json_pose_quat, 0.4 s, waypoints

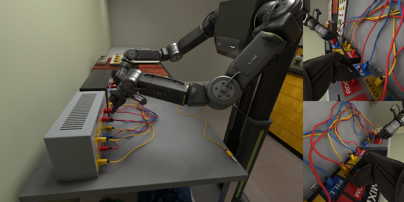R 634 -203 108, 55 -18 -82, -1 98 -22, 0, tips 18 31 103, 15 45 104, 5 37 53, -9 36 47, -18 35 43. L 631 92 109, 59 9 -80, 0 99 11, 0, tips 17 -35 105, 14 -49 104, 5 -37 57, -8 -34 50, -17 -33 45. Base. Camera 543 730 460, -11 -89 -44, -99 11 2
{"right": {"position": [0.634, -0.203, 0.108], "rotation": [0.282, -0.037, 0.953, -0.104], "gripper": 0.000, "thumb": [0.018, 0.031, 0.103], "index": [0.015, 0.045, 0.104], "middle": [0.005, 0.037, 0.053], "ring": [-0.009, 0.036, 0.047], "little": [-0.018, 0.035, 0.043]}, "left": {"position": [0.631, 0.092, 0.109], "rotation": [0.311, 0.019, 0.949, 0.051], "gripper": 0.000, "thumb": [0.017, -0.035, 0.105], "index": [0.014, -0.049, 0.104], "middle": [0.005, -0.037, 0.057], "ring": [-0.008, -0.034, 0.050], "little": [-0.017, -0.033, 0.045]}, "base": [0.000, 0.000, 0.000]}

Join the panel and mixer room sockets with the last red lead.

{"right": {"position": [0.633, -0.204, 0.106], "rotation": [0.287, -0.038, 0.952, -0.103], "gripper": 0.006, "thumb": [0.013, 0.024, 0.104], "index": [0.014, 0.054, 0.105], "middle": [0.005, 0.037, 0.060], "ring": [-0.008, 0.034, 0.052], "little": [-0.017, 0.033, 0.048]}, "left": {"position": [0.629, 0.091, 0.106], "rotation": [0.312, 0.015, 0.948, 0.052], "gripper": 0.003, "thumb": [0.013, -0.025, 0.104], "index": [0.013, -0.055, 0.105], "middle": [0.005, -0.036, 0.061], "ring": [-0.008, -0.034, 0.052], "little": [-0.018, -0.033, 0.047]}}
